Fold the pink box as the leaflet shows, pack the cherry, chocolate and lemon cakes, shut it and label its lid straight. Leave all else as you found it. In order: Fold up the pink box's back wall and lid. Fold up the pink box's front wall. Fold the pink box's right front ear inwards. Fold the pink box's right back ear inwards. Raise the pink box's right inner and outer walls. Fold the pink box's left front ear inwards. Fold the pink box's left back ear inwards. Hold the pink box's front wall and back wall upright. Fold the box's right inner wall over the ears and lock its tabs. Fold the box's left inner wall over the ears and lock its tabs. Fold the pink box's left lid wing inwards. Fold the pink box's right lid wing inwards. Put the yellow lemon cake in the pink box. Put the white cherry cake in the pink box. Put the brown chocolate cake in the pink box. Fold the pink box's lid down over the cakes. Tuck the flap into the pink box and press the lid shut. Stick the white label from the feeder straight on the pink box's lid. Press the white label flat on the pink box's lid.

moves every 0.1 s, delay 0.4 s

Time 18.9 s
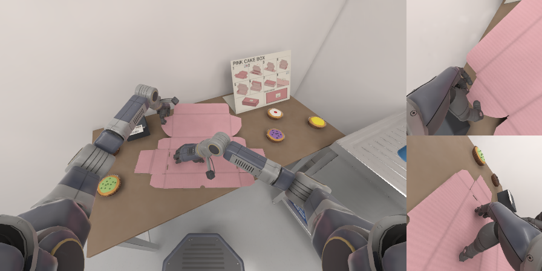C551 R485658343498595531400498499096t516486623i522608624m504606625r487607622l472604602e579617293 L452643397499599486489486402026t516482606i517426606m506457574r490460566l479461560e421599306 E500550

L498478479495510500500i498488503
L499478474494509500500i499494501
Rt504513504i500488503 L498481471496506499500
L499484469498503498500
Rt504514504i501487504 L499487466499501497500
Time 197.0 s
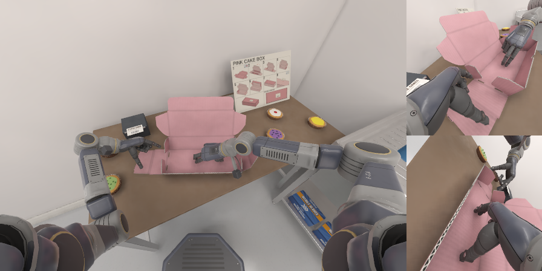C550 R507658344496595531400497498096t515486622i524605624m506606625r490540566l479539559e602587301 L441649345551584483447515417072t516512623i515394623m506456574r490460566l479461560e433634269 E500550

L506504496495489490500
L506505495495489491500
L506505495496490491500
L504503498497493494500
hold
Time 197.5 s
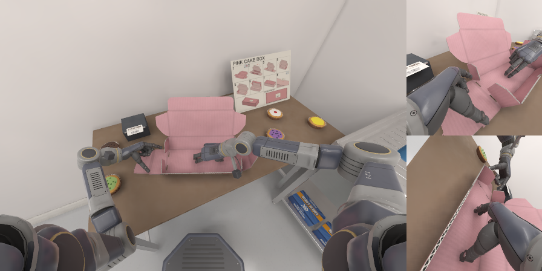C550 R507658344496595531400497498096t515486622i524605624m506606625r490540566l479539559e602587301 L446651343570571489469516406072t516512623i515394623m506456574r490460566l479461560e439637261 E500550

hold
hold
hold
hold
hold
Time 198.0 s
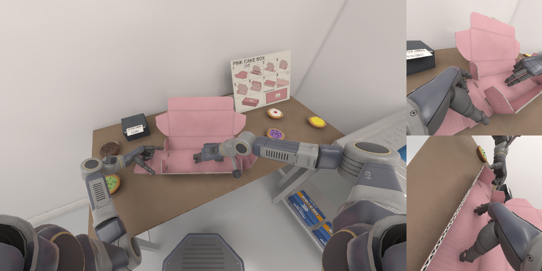C550 R507658344496595531400497498096t515486622i524605624m506606625r490540566l479539559e602587301 L448652341579561496486512402072t516512623i515394623m506456574r490460566l479461560e444638255 E500550

hold
Lt499501500i500499500m500500501
Lt500507497i501492497m500496513r500501505l500501501
Lt499515492i504484491m498475533r498491529l500501514
Lt500520487i505482488m498436537r495457548l497481539
Lt500517487i505484488m498422521r494425537l492439539
Lt503511490i503490490m500441502r497425513l490418512
Lt501505495r502452494l491436489
Lt499502498m500489495r503477491l499471483
Lr502489494l501491491
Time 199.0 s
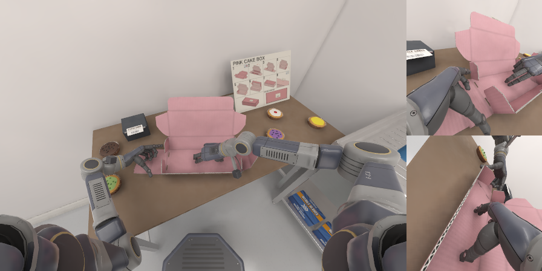C550 R507658344496595531400497498096t515486622i524605624m506606625r490540566l479539559e602587301 L448652341579561496485512402096t515529613i519378615m503417614r487439607l478456589e444638255 E500550

Lm500496498l501494493
Lr500497498
hold
hold
L504503510500499500500
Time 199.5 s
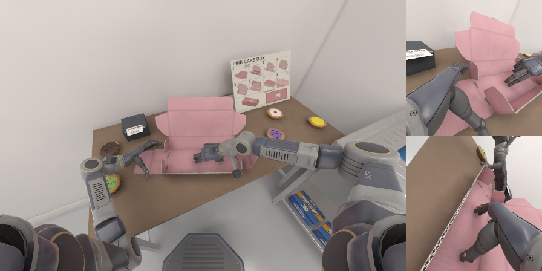C550 R507658344496595531400497498096t515486622i524605624m506606625r490540566l479539559e602587301 L448652341579561496485512402096t515537607i521370607m504370608r487371606l470378587e444638255 E500550

L508505521500498500500
L509506525500497500500
L509506524500497501500
L511505517
L513503510
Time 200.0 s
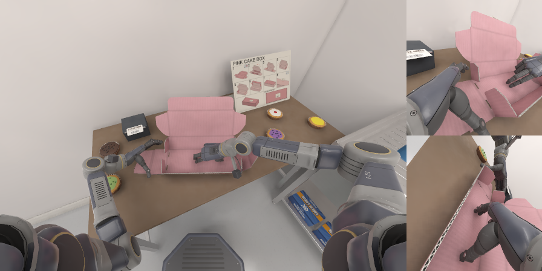C550 R507658344496595531400497498096t515486622i524605624m506606625r490540566l479539559e602587301 L449653344579561497486512402096t515537607i521370607m504370608r487369605l469375583e443638256 E500550

L514502504
L513502499
L509500493501501500500
L505499488
L503499485i502501500
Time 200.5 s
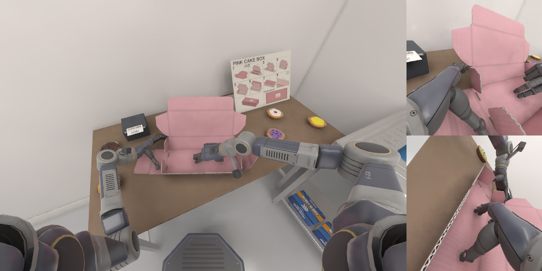C550 R507658344496595531400497498096t515486622i524605624m506606625r490540566l479539559e602587301 L456655354579561499489512401096t515537607i521370607m504370608r487369605l469375583e442637260 E500550

L503500484i502502501
L502501484i502504502
L502501485499500500500i502504503
L505501490499496500500
L508502496500491500500i501504504
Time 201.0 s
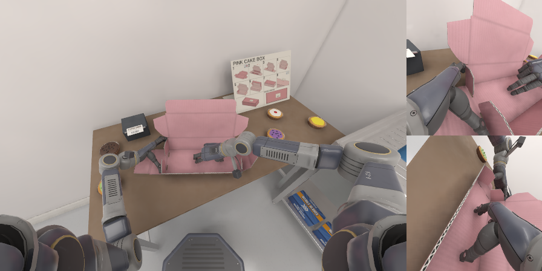C550 R507658344496595531400497498096t515486622i524605624m506606625r490540566l479539559e602587301 L459655349579561499489513401096t515537607i520368605m504370608r487369605l469375583e445638255 E500550

L510502498500489500500i500505504
L510501498499489500500t499499500
L509498500496493499500t504499500i499505503
Ri503487503 L509496502493497499500t508500501
L508494503492498499500t512500501
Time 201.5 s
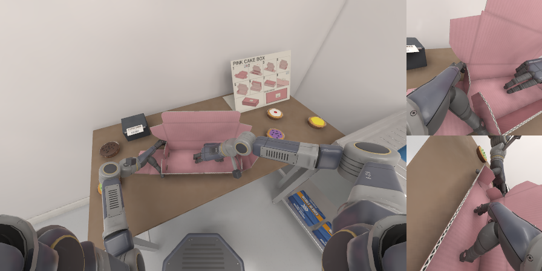C550 R507658344496595531400497498096t515486622i524605624m506606625r490540566l479539559e602587301 L461655345579561508500513401096t513537606i522368605m504370608r487369605l469375583e449639246 E500550

Ri503488503 L506492503492499499500t516500501
L505493502t518501501i500501501
Lt520500502
Lt522500501i501499500
Lt524500501
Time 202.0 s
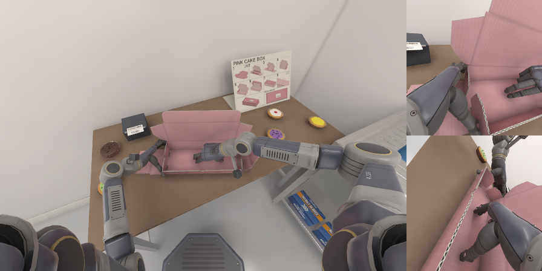C550 R507658344496595531400496498096t515487622i524603625m506606625r490540566l479539559e603587300 L462653345578562507506504400096t503536605i521372608m504370608r487369605l469375583e450639244 E500550

Lt525500501i501499500
Ri503490502 Lt523499501
L505498500498497500500
Lt521498501
Lt519498501i501501501m500501502r499501502l498500500
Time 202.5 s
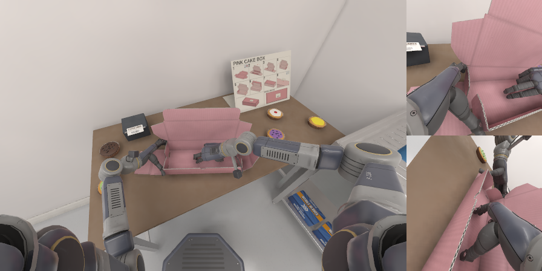C550 R507658344495595531400496497096t515488622i523601626m506606625r490540566l479539559e603587300 L462652345579561505505502400096t509537605i521371608m504370608r487369605l469375583e450639246 E500550

Lt513498503i504504504m500503505r498503505l497508509
Li506504504l498506507
Li507504504m500503504r499504504l499506507
Li506504504m500504504r500504504l500508507
Lm500504505r500504504l500508507
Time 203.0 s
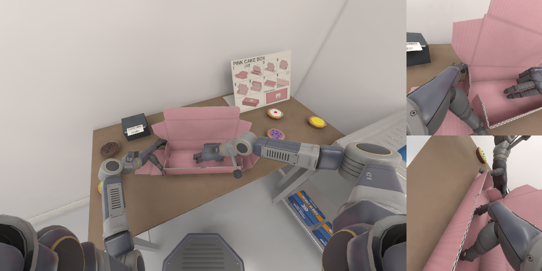C550 R507658344495595531400496497096t515488622i523599626m506606625r490540566l479539559e603587300 L462652345579561506506502400096t513537606i522371608m504370609r487369605l468375584e450639246 E500550

Li502504504m500504505r500504504
Li499504503m500504504r500503503l501507505
Li497504503m500504504r500501502l502508505
Li495504503m500504504l502508505
hold
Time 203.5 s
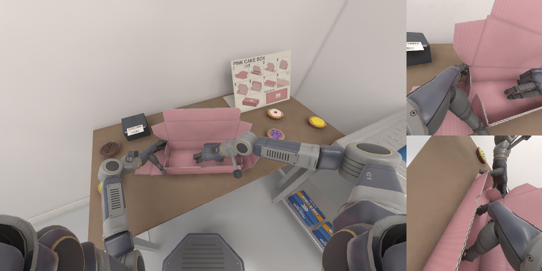C550 R508658344495595531400496497096t515488622i523599626m506606625r490540566l479539559e603587300 L462652345579561507507501400096t514535609i526372611m504375616r486375613l467389598e450639246 E500550

hold
hold
hold
hold
hold
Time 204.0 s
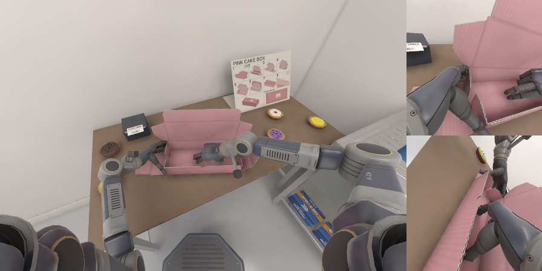C550 R507658344495595531400496497096t515488622i523599626m506606625r490540566l479539559e603587300 L462652345579561507507502400096t514535609i521373612m503379621r486377615l469399604e450639246 E500550

hold
Ri502492502
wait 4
Ri503493501
Ri503494501
hold
Ri503494501
hold
hold
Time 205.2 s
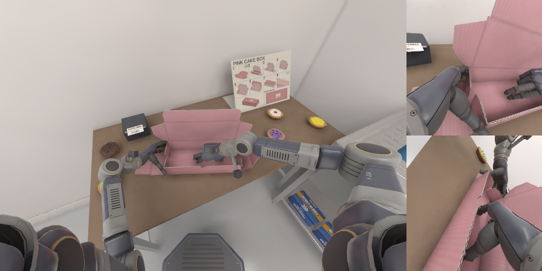C550 R507658344495595531400496497096t515489622i523600626m506606625r490540566l479539559e603587300 L462652345579561507507502400096t514535609i521373612m503379622r486377615l469400605e450639246 E500550

hold
Ri503493502
Ri503492502
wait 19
Ri504493501
hold
hold
Ri503492502
Ri503491502
Rt501515504i501489502m500494500 L506502500
Rt500521503i501488500m500488500 L506509500498498500500
Rt500520502m500488500 L505513500
Rt501517502i501488500m500488500 L505511500i503504504m500499501l503508504
R505513501t504515501i502485501m500488500 Li505505504m500501502l502510504
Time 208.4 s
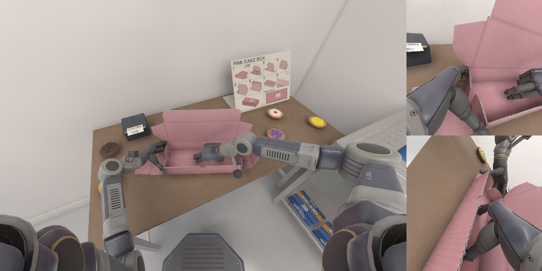C550 R508658344495595531400496497096t515489622i523600626m506606625r490540566l479539559e603587300 L462652345579561507507502400096t514535609i521373612m503379622r486377615l469400605e450639246 E500550

R505508501t504515501i502484501m500488500 Li507505503m500502502l500509504
R505503501i502483501m500488500 Lt503500500i505509505m500500501l497505502
R504498500t503513500i502484501m500495500 Lt501500500i503508505m500499499l495501501
R504490499t502509500i501485501m500495500 Lt499501500i499502502l494498500
R506473496t501503500i500494500e506480501
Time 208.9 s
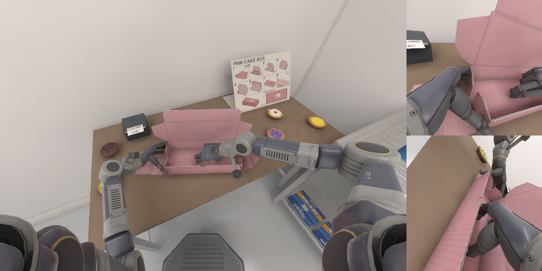C550 R508658344497595531400497498078t511500624i522598624m506587625r490540566l479539559e603586301 L461654346579561507508502400096t523535609i524375614m504379623r486377615l475404606e450639246 E500550

R510459493499500499500t500503500i500495500e514472496
R518456490498500500500t501508499i500495500m500495499r500500499e519474488 Li496495497
R525458491496502502500t500499500i500499500m500499500e522481480 Li493495496
R530465494493506505500t500499500i500499500m500501500e524489473 Li492495496l494499500
R532473497491509508500 Li494496496
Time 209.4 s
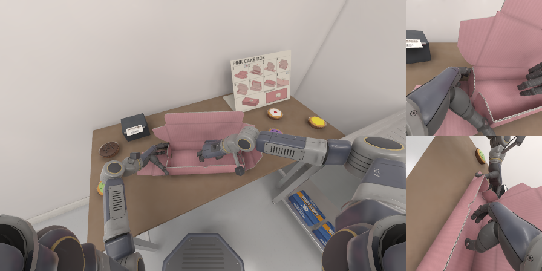C551 R510649342499595530400500497049t515515624i523580625m506577625r490540566l479539559e604582300 L462654345578562508509502400096t523536608i526379617m504379622r486377615l477406607e450639244 E500550

R529480499490511509500 Li500495497
R526486500490512509500 Li506495497l494501501
R525489502491512510500
R525490502491512510500e510509474 Li507509506
R525491501491512509500e509504476 Li506511507
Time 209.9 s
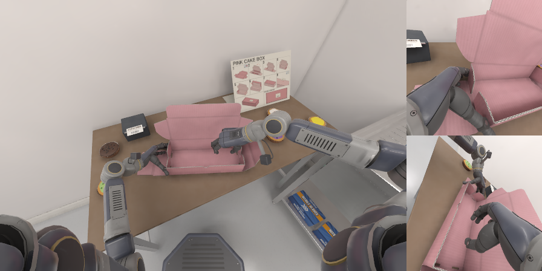C550 R524630339492598520401491508046t515516624i524577625m506577625r490540566l479539559e616573288 L462654345578562508508501400096t523537608i517375614m504379622r486377615l477405607e450639244 E500550

R527491502491512509500
R531491503491512509500 Li504507504
R537493504491511509500 Lt501499501i503504503l492500501
R544497507494507506500e503506482
R548502509496504503500e502503488
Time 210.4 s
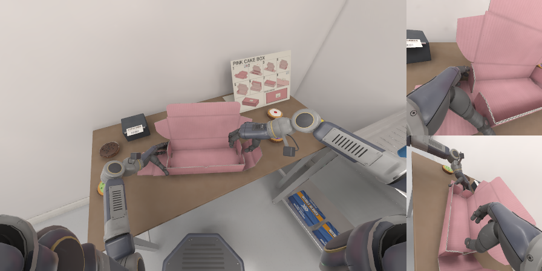C550 R538624339477597506409477534046t515516624i524577625m506577625r490540566l479539559e623578272 L462655345578562508509502400096t524537608i524375614m504379622r486377615l477405607e450639244 E500550

R547508511e500504495
R539518510e497510500
R520534505500500500500e494518502
R504540501t500501500e493520502
R498525500e496511501
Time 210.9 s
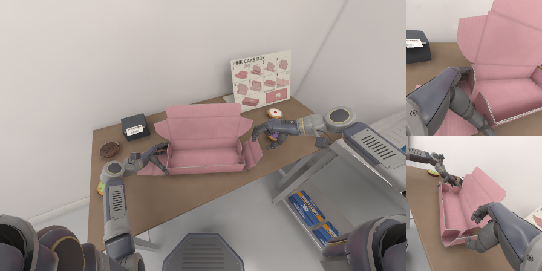C550 R561622343466594498418471550046t515516624i524577625m506577625r490540566l479539559e625582261 L462654345578562508509502400096t524536609i525375614m504379622r486377615l477406607e450639244 E500550

hold
R499500499
hold
hold
hold
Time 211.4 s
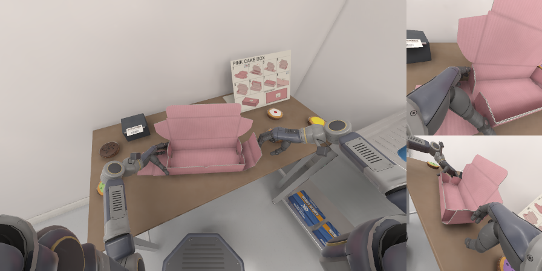C551 R569636346465594498418471550045t515517624i524577625m506577625r490540566l479539559e623590261 L462654345578562509509502400096t524536609i525375615m504379622r486377615l477406607e450639244 E500550

R500499499
R500498499
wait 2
R494512502502495504500 L501505498
R489522504504490509500 L501507498
R487519503505487509500
R486509502506486508500
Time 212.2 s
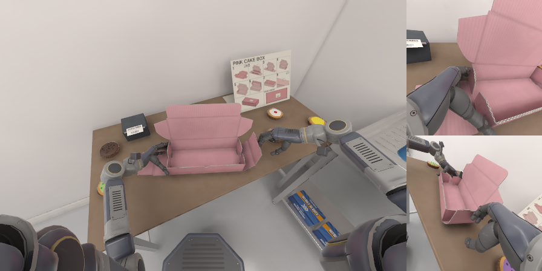C550 R569636345466594498418471550045t515517624i524577625m506577625r490540566l479539559e623590261 L462654345578562509509502400096t524536609i525375615m504379622r486377615l477406607e450639244 E500550

R485501500507486507500e491506518
R485497499507486506500
R485496499507487505500
R483497499507488506500
R481499498506490508500
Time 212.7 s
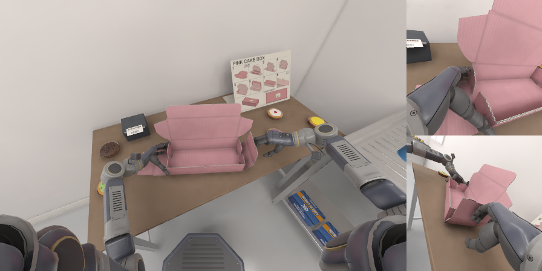C550 R563643347454589497415457532045t515517624i524577625m506577625r490540566l479539559e617599268 L462655345578562509510502400096t525536609i525375615m504379622r486377615l478406607e450639244 E500550

R480501498505492509500
R481501498504493509500
R482501499503495508500e490507509
R482502499502497508500i500502500e490507507
R484503499500499508500i500502501e490509504
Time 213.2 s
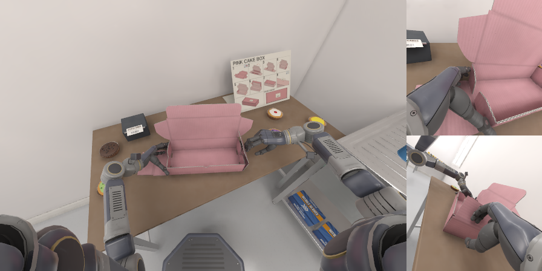C550 R554642346443582497418444505044t515517624i524576625m506577625r490540566l479539559e612602276 L462655345578562509510502400096t525536609i525375615m504379622r486377615l478406607e450639243 E500550

R490502499500500505500
R497501499500500502500m500501501
hold
Ri500499499
Li497506503
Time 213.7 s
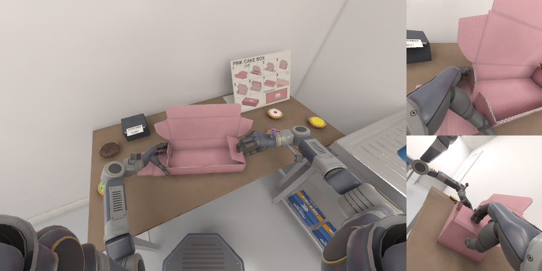C550 R544642346431572495428431496045t515517624i524577625m506576625r490540566l479539559e606607280 L462655345578562509510502400096t525536609i525375615m504379622r486377615l478406607e450639243 E500550

Li496513507
hold
Li499510506
Li501506504
Li502505503
Lt499499501i502504502l491500501
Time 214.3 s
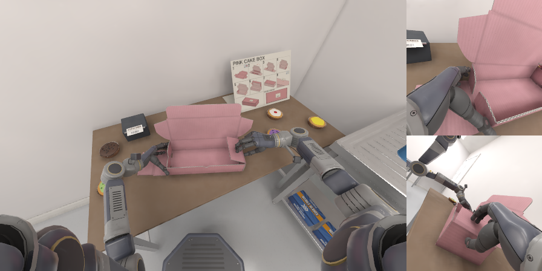C550 R544642346429570495430429496045t515517624i524577625m506577625r490540566l479539559e605608280 L462655345578562509509502400096t525536609i523377616m504379622r486377615l478406607e450639243 E500550

hold
hold
Rm501501500
hold
hold
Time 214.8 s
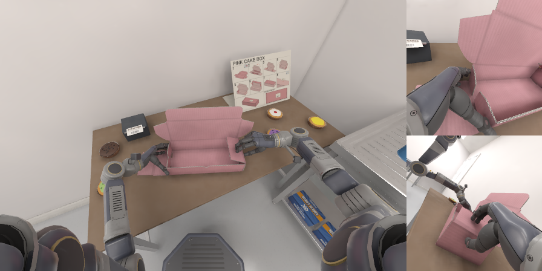C550 R544642346429571495430429496045t515517624i524577625m506577625r490540566l479539559e605608280 L462655345578562509510502400096t525536609i522380618m504379622r486377615l478406607e450639243 E500550

R496501499502500492500t500505500i500496500m500495500
R493503498503500484500
R494504497503501482500i500496500 L502506498
R496505498504501482500t500499500i500496500m500495500e513484498
R497505498504500482500m499500500
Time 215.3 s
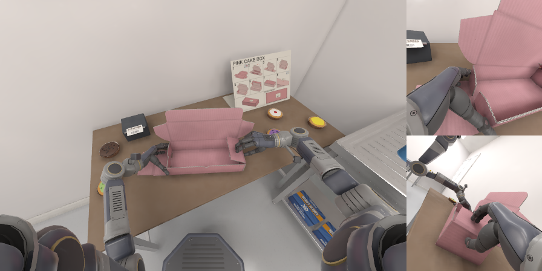C550 R544642346430572496428430496045t515517624i524577625m507577625r490540566l479539559e605608280 L462655345578562509510503401096t524535609i522381618m504379622r486377615l478406607e450639243 E500550

R498505499503501482500t501505499i500498500m500497499
R499505499504501482500t501507499r500500499l500500499
R499506499504501482500t500507499i500498500m500497499r500500498
R499506499504502482500t500505500i500497500m500497500l500500498e506479508
R499506500504502483500e505478510
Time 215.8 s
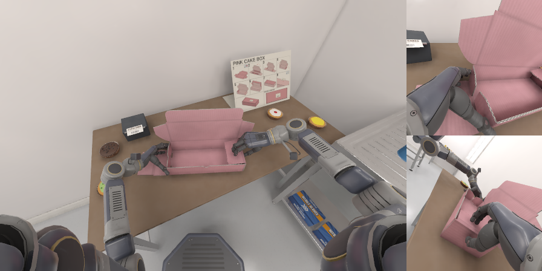C550 R542645345459591502409459492038t515520624i524571625m506573625r490540566l479539559e611600279 L462655345578562509510503401096t524535609i522382618m504379622r486377615l478406607e450639244 E500550

R499507500502501488500e502485509
R500507500501501493500r500501499
R501505500500500497500
R502504500t500503500i500496500m500497500
hold
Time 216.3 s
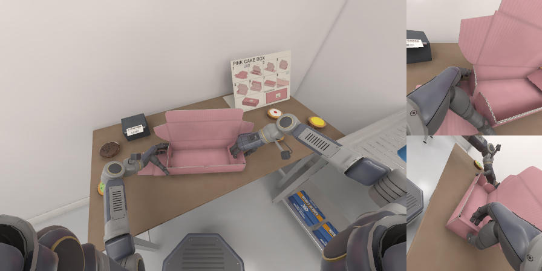C550 R543648345490599510401491493026t516528623i524570625m506570625r490540564l479539557e615590282 L462655346578562509510503401096t524535609i522382618m504379622r486377615l478406607e450639244 E500550

Rm500497500
R501501499t500503499i499496499m500496499
R501500499t500504499i499495499m500496499
Rt500505499m500496499l500500499
Rt500506499i500495499m500496499r500500499
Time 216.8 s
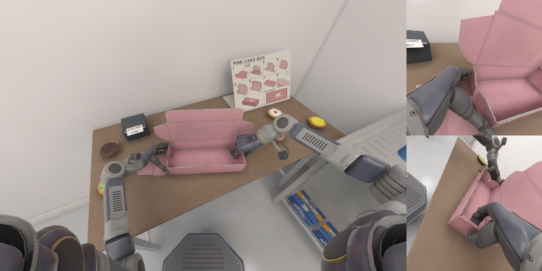C550 R543650345494599510400495494022t516530624i524568625m506567625r490541563l479539557e615588283 L462655345578562509510503400096t524535609i522382618m504379622r486377615l478406607e450639244 E500550

Rt501507498i500495499m500495499
Rt501508498i500494499m499495499
Rt501509497i499493498m499494498r500500499l500501499
Rt501510497i499493498m499494498
Rt501512497m500493498
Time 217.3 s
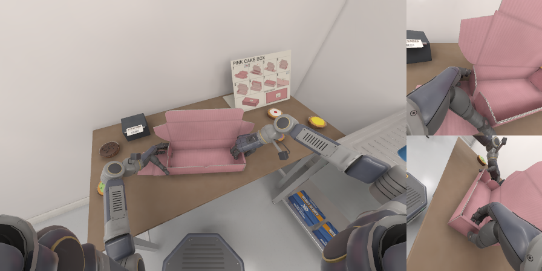C550 R544650345494599510400495494018t515532623i523566625m507565625r490541563l479539556e615588283 L462655345578562509510503400096t524535609i522382618m504379622r486377615l478406607e450639243 E500550

R498498500t501513496i499492498r500500499
R496497500t501514495m500493497
R496497499t502516495i499491498m500492497l501500499
Rt502518494r500501499
R498498500t502520493
R499499500t502522492i499492497m499493497l500500499
Ri499491497m499492497r499500499
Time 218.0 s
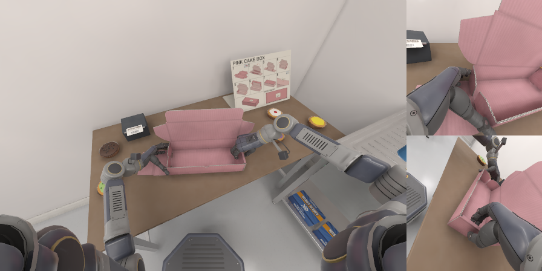C550 R543650345495599510400495494015t515532623i523563625m506563625r490541561l478540555e615588283 L462655345578562509510503400096t524535609i522382618m504379622r486377615l478406607e450639243 E500550

R499499499t502523491m499491496
Rt503524491i498490497
Rt503525490i498489496m500490495r500500499
hold
R499499500t503527489i499488496m500489495r500501499l500501499
R499498500
Rt503528488i498487496m499488495r500501499
Rt503529487i498487495m499488494
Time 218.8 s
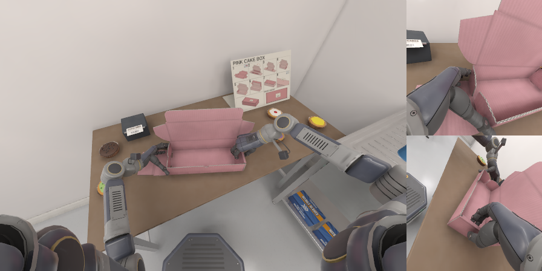C550 R543649345494599510400495494014t515533623i523562625m506562625r490541559l478540554e615588283 L462655345578562509510503400096t524535609i522382618m504379622r486377615l478406607e450639243 E500550

R499498499t503530486i498486495m499487494r500500499
hold
Rt504532485l500500499
Rt504532484i497485494m499486493
Rt504533484r500501499
